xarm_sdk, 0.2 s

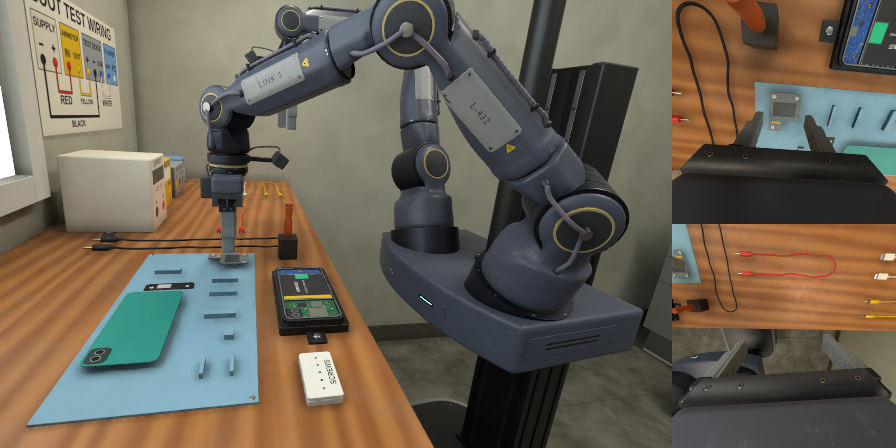R 362 -361 1069, 0 0 -100, 0 -100 0, 110. L 515 -73 868, 0 0 -100, 11 99 0, 59. Camera 550 571 1085, -33 -90 -27, -94 32 7
right.set_servo_cartesian([362.0, -361.4, 1069.4, -180.0, 0.1, 0.0])
right.set_gripper_position(850)
left.set_servo_cartesian([515.5, -72.8, 867.5, 179.9, -0.2, 173.9])
left.set_gripper_position(454)

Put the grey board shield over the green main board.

right.set_servo_cartesian([362.1, -361.3, 1069.3, -180.0, 0.1, 0.0])
left.set_servo_cartesian([515.1, -72.3, 863.1, 179.8, -0.2, 173.9])
